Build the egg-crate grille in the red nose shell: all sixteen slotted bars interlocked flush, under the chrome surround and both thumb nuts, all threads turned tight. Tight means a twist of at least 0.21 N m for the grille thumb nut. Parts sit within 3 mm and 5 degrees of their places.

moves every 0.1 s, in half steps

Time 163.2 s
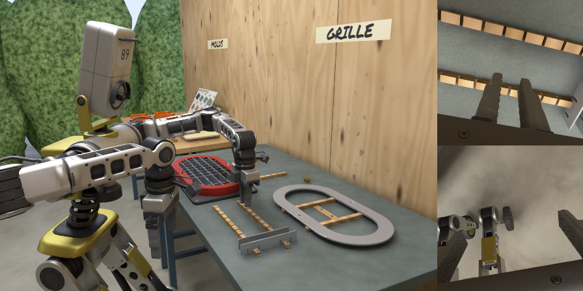C515 R469607427500600500483500402110e412553382 L522624508499600501538501408021e495564575

L525500393
L526506397
L524512405
L519520426
L512526456
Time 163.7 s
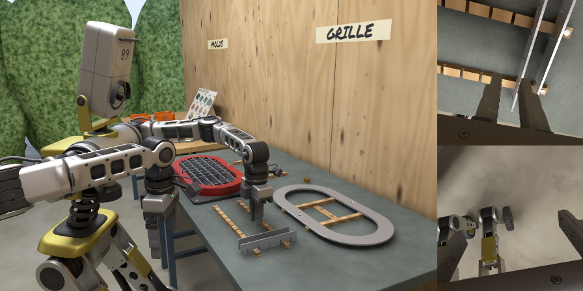C515 R469607427500600500483500402110e412553382 L527627482499600501538501408021e494568545

L509522479
hold
L502502500
hold
hold
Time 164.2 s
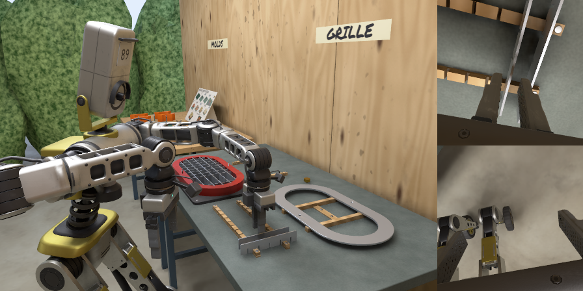C515 R469607427500600500483500402110e412553382 L528630479500600500538500407021e494570542

L500518500
L500534500
L500538500
L502532500
L500520500
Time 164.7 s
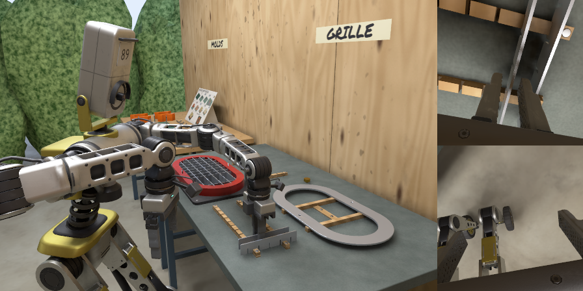C515 R469607427500600500483500402110e412553382 L529637479500600500538500408021e494574542

hold
L500500500
L500498500500500500479
hold
L500500500
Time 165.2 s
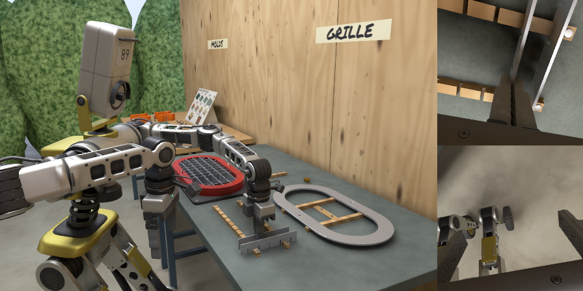C515 R469607427500600500483500402110e412553382 L528638479500600500538500407002e494574542

hold
L500498500
L500480500
L500460502
L498436510
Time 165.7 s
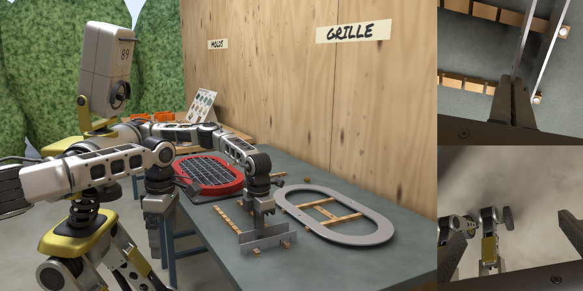C515 R469607427500600500483500402110e412553382 L528632479500600500538500407002e494572542

L492424525
L481440557
L472466588
L468484603e506478616
L465494607e495484618
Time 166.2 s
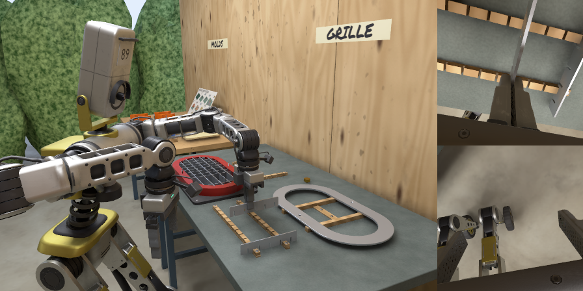C515 R469606427500600500483500402110e412553382 L522620500501600500538499407002e496563564

L463500606e486490616
L463502608
L465502609
L465502607
L465502607
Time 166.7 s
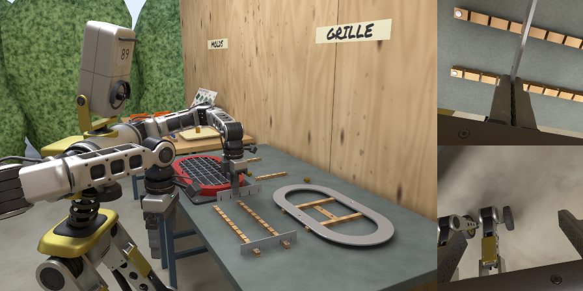C515 R469607427500600500483500402110e412553382 L512620528501600500538499407002e489562594

L465502607
L465500607
L465500607
L465500609
L465502609
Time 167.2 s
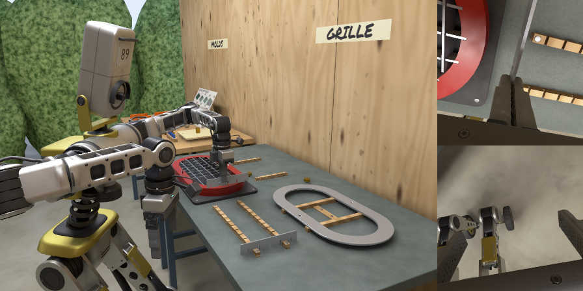C515 R469607427500600500483500402110e412553382 L502620558500600500538500407002e471565619

L465502607
L466502605
L469508600
L472518588
L480526561
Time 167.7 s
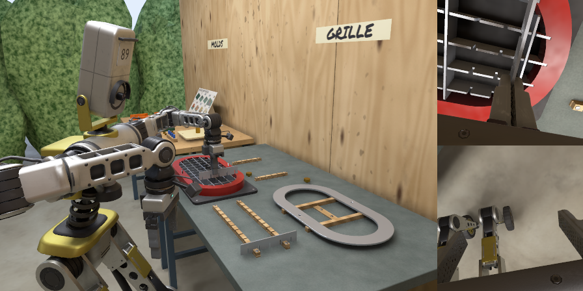C515 R469607427500600500483500402110e412553382 L494623584500600500538500408002e445572634

L488526532
L497516512
L500506502
hold
hold
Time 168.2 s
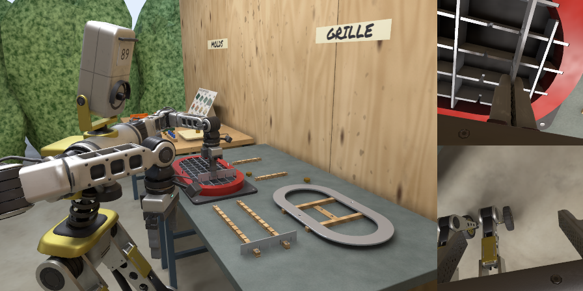C515 R469607427500600500483500402110e412553382 L493626586500600500538500407002e440573635

L500506500
L500512500
L500518500
L500520500
L500522500
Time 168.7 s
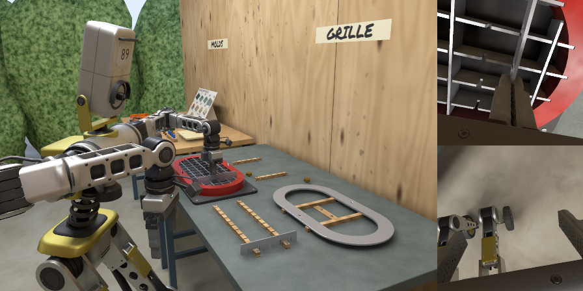C515 R469607427500600500483500402110e412553382 L493630586500600500538500407002e440573635

L500520500
L500520500
L500520500
L500518500
L500514500
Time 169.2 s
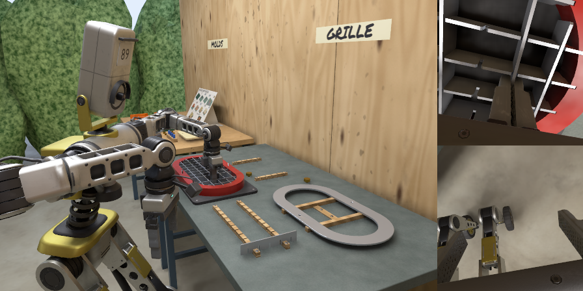C515 R469607427500600500483500402110e412553382 L493636586500600500538500407002e441574635

hold
L500502500
hold
hold
L500502500500500500519
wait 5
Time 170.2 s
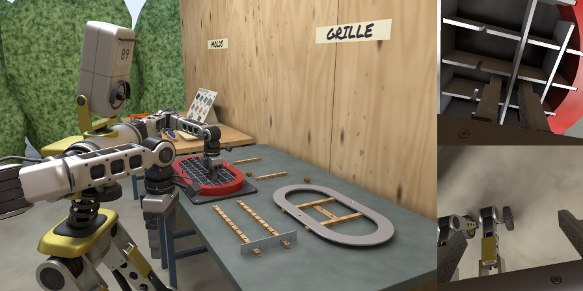C515 R469607427500600500483500402110e412553382 L493636586500600500538500407021e441574635

hold
L500500500
L500490500
L500474500
L505458487
L512448464
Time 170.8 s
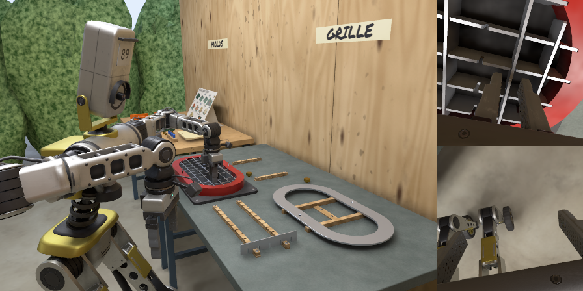C515 R469607427500600500483500402110e412553382 L493631585500600500538500407021e441573635

L520456439
L527474416e584474466
L532488405e595468454
L533496401
L533500401
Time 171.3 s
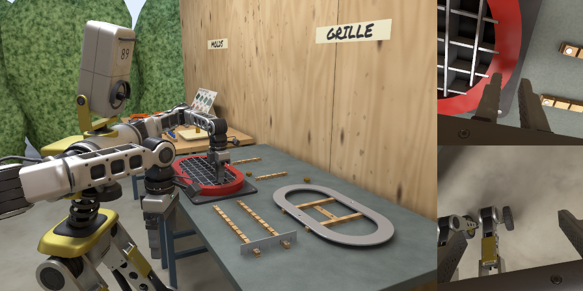C515 R469607427500600500483500402110e412553382 L501624563500600501538501407021e464567625

L533500401
L533500401
L533500401
L533500403
L533500403e552490416
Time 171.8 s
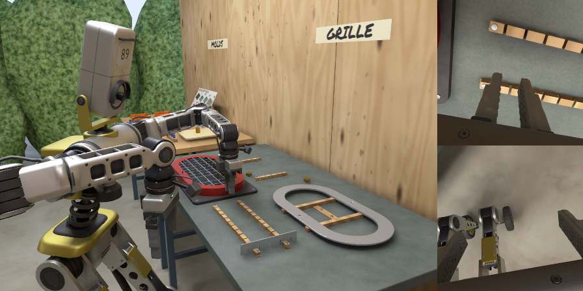C515 R469607427500600500483500402110e412553382 L510624536500600501538501407021e485565603

L533500401
L533500401
L533500401
L533500403
L533500403
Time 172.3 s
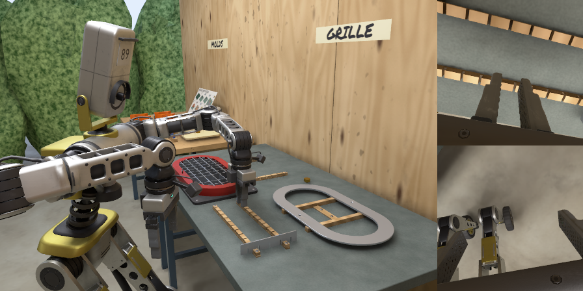C515 R469607427500600500483500402110e412553382 L519624509499600501538501408021e495564576

L533500401
L533500401
L535500403
L534506407
L530514413
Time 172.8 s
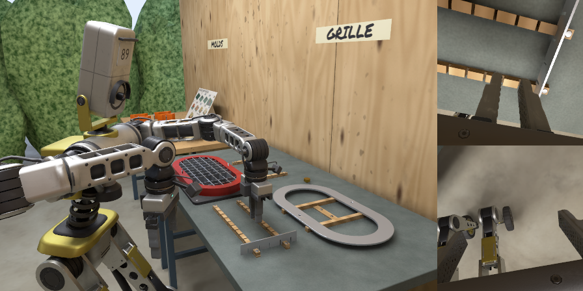C515 R469607427500600500483500402110e412553382 L528625482499600500538501408021e495567546

L523520434
L517524463
L509522486
L505510495
hold
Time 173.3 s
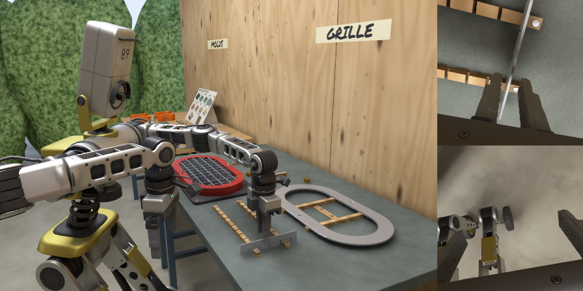C515 R469607427500600500483500402110e412553382 L531630472500600500538500407021e489571530

hold
hold
L500518500
L500534500
L500540500
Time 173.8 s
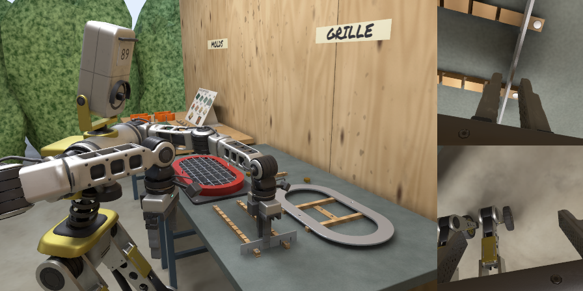C515 R469607427500600500483500402110e412553382 L531634472500600500538500407021e489573530

L502532500
L500518500
L500506500
hold
L500500500500500500479
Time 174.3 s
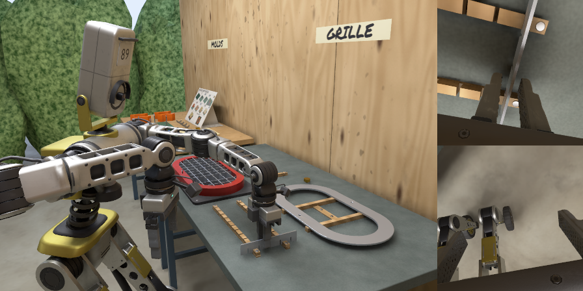C515 R469607427500600500483500402110e412553382 L531638472500600500538500407021e489576530

L500500500
hold
hold
L500496500
L500482500
L500462502
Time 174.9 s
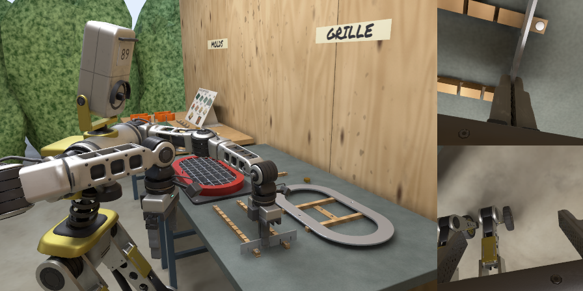C515 R469607427500600500483500402110e412553382 L531636472500600500538500407002e489575530

L498440508
L494428517
L485440546
L475462574
L468480593
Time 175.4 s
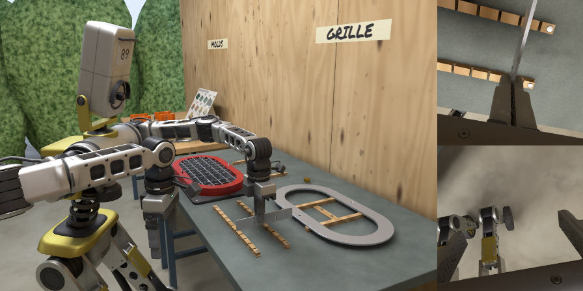C515 R469607427500600500483500402110e412553382 L528621481501600500538500407002e494565545

L467492599
L467498601
L464500603
L464500603e485488609
L466502603
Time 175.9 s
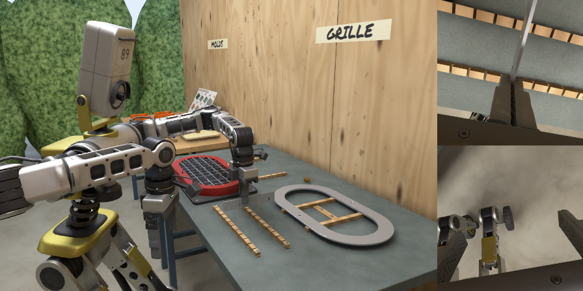C515 R469607427500600500483500402110e412553382 L519620509501600500538499407002e495562577

L467502601
L466502603
L466500603
L466502603
L467502601
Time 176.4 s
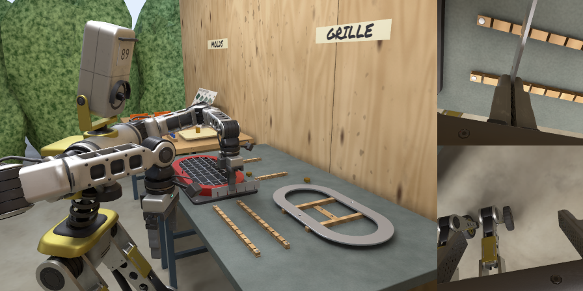C515 R469607427500600500483500402110e412553382 L510620536500600500538500408002e484563604

L467502601
L466500603
L466500603
L467500601
L465500599
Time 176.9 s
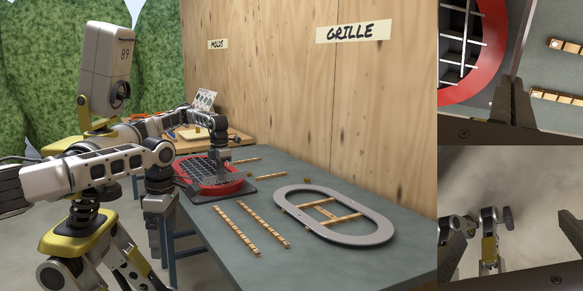C515 R469607427500600500483500402110e412553382 L500620564500600500538500407002e462567626

L465500599
L467502601
L470508596
L470516585
L478524561
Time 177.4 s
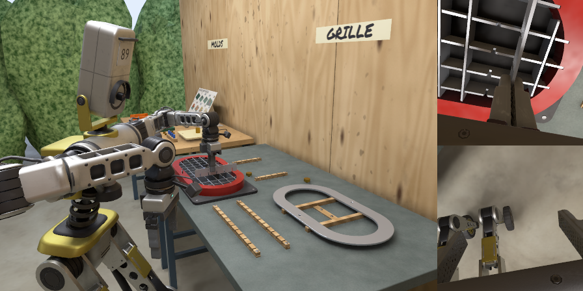C515 R469607427500600500483500402110e412553382 L491622590500600500538500407002e436573636

L488526532
L497518514
hold
L500502500
hold
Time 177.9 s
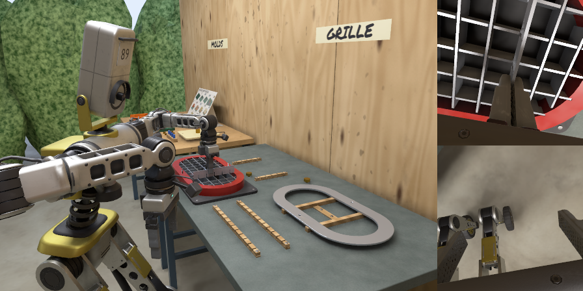C515 R469607427500600500483500402110e412553382 L490626595500600500538500407002e431574637

hold
hold
L500506498
L500512498
L500518500
L500520500
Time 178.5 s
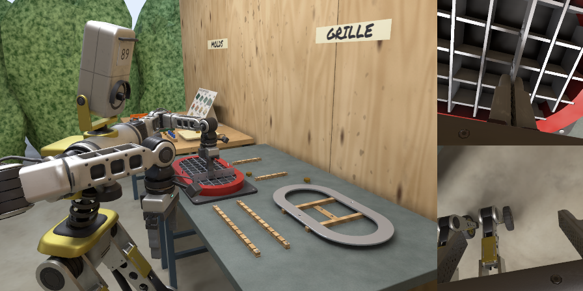C515 R469607427500600500483500402110e412553382 L490629595500600500538500407002e432574637

L500520500
L500520500
L500520500
L500520500
L500518500
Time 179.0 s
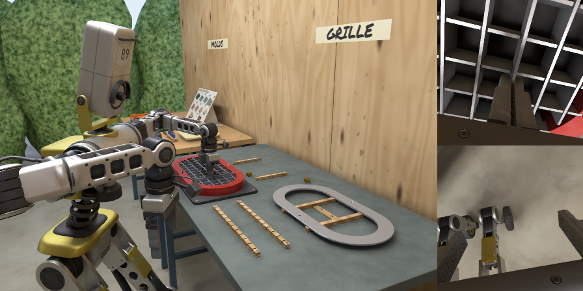C515 R469607427500600500483500402110e412553382 L490635595500600500538500407002e432574637

L500514500
L500508500
hold
hold
L500502500500500500519
hold
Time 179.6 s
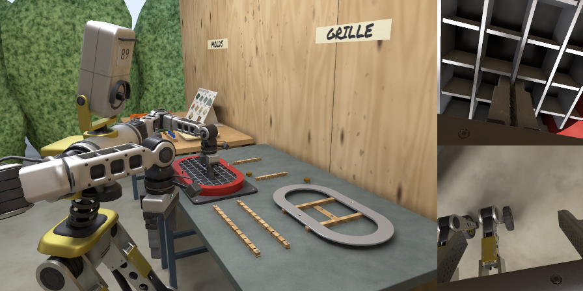C515 R469607427500600500483500402110e412553382 L490636594500600500538500407019e432574637

hold
hold
L500490500
L500472500
L500450500e494504501
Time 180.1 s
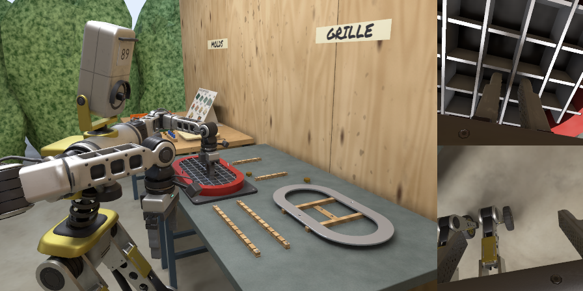C515 R469607427500600500483500402110e412553382 L490632595500600500538500407021e432574637

L500428500e496504499
L500428500e504502499
L500444500
L500468500
L500488500
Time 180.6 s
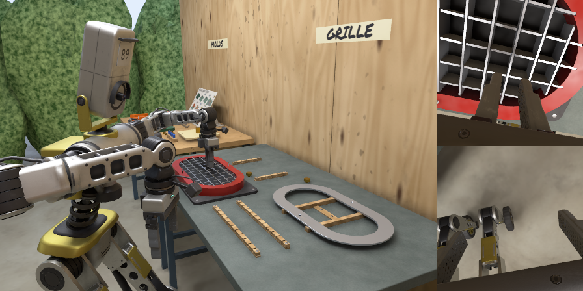C515 R469607427500600500483500402110e412553382 L490618595500600500538500407021e432575637

hold
hold
B502500503
L500500500 B508500513
B516500527
R504502501 B525501541
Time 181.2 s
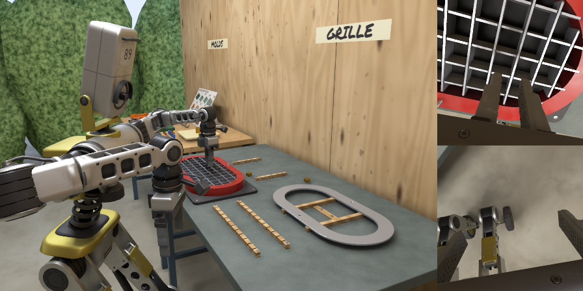C515 R475607430500600500487500401110e421553382 L489618597500600500542500409021e431574638

L500500502 B532502552
R503500503 B537502561
B541502568
B543503572
B544503573
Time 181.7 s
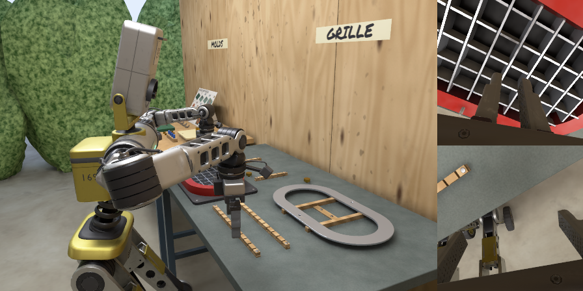C515 R513607448500600500510500401110e471553390 L487618615500600500562500421021e420575640

L500502502 B543503571
B540503567
B535502560
B529501550
B522501537
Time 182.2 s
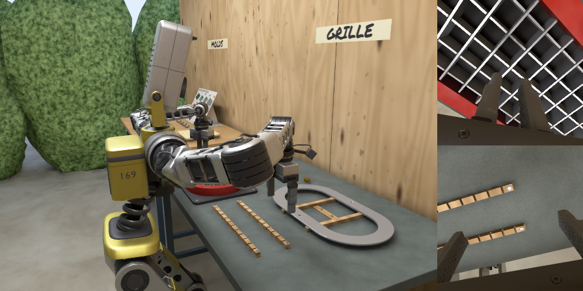C515 R545607476500600500534500406110e519553409 L480618632500600500579500438021e409575640

R498500498 B515501524
L500500500 B507500511
R498500498 L502498498
hold
L500500500
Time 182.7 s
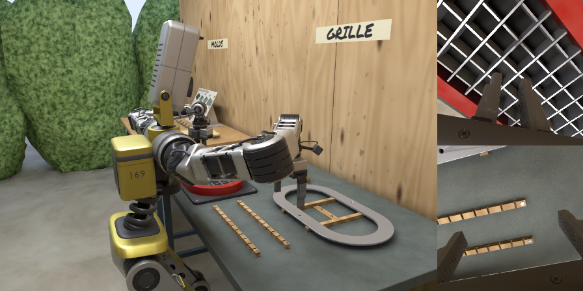C515 R550607482500600500538500407110e527553414 L479618634500600500581500442021e408574640

R500500500
hold
hold
hold
R500500500500540500460 L517502489500502500539
R500500500500580500460 L536502477500506500500
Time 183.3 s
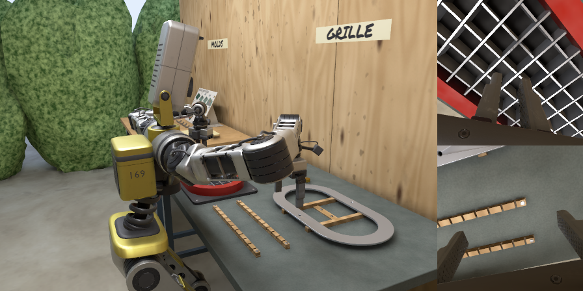C515 R550607482500600500527500404093e526553414 L480618634500600500581500442030e409574640

R500500500500594500468 L558504464500510500500
R500500500500594500500 L574506453500514500500
R500500500500594500500 L586506446500516500500
R502500500500596500500 L592506441500516500500
R500500500500596500500 L593506441500516500500
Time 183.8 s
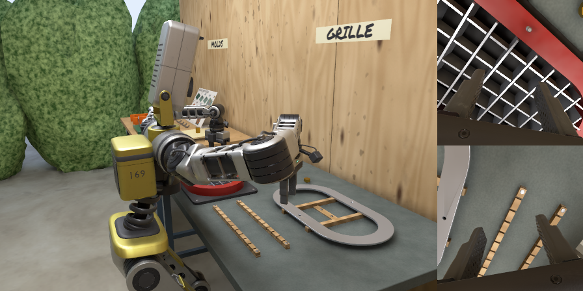C515 R550607482500600500442500419061e527554414 L501619621499600500573501432060e434569646

R500500500500594500500 L593506441498516498500e612480495
R500500500500594500500 L592506441498516498500e608480486
R500500500500596500500e500506498 L591504443500516498500
R500500500500596500500 L591506443500516500500
R502502498500590500500 L593506443500516500500
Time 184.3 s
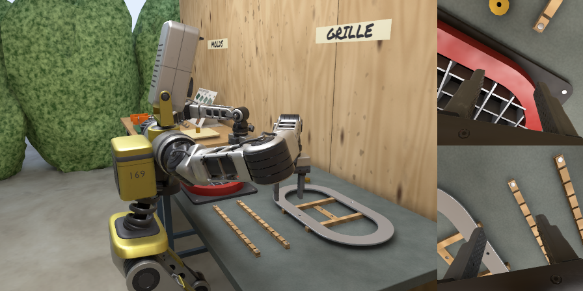C515 R550607482500600500400500495061e527554414 L526621605499600500562501421060e464565641

R517504498500562498500 L593506441500516498500
R533510497500534500500 L593506441498516498500
R552516496500526500500 L593506443498516498500
R569520493500530500500 L593506443500516498500
R576522491500534500500 L593508443500516498500
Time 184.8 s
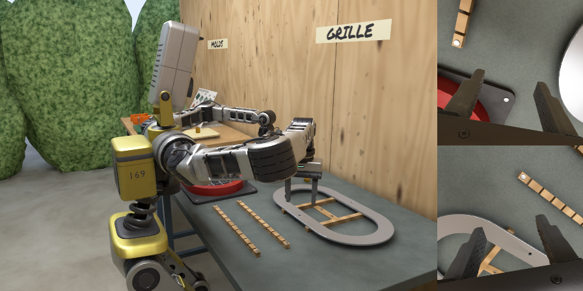C515 R561610481500600500407500536061e530554416 L551623589499600500549500413060e490566626

R578522491500534498500 L593510445500516498500
R578522491500534498500 L585520450500514498500
R578522491500534498500 L571530457500512498500
R577522493500534500500 L547534474500508498500
R577520493500534500500 L523532489500504498500
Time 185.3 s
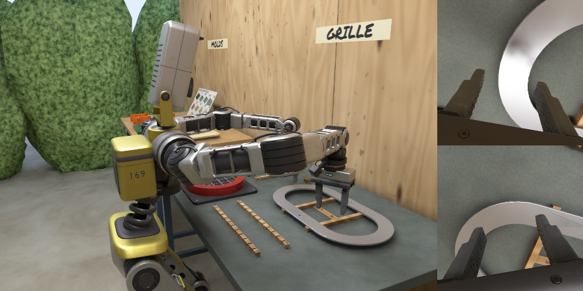C515 R583616478499600500424500564061e537554424 L571629576499600500538500408060e505571605

R576520493500536498500 L510520500
R576522493500536498500
R578524491500534498500
R577526493500534498500
R571536494500532498500
